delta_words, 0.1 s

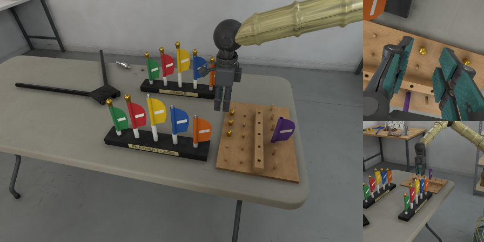R 120 474 625, 0 100 1, 25 -1 97, 38. Camera 1394, -3 66 75, 100 5 0

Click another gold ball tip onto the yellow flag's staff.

R right 26 down 44 away 1 tipaway 0
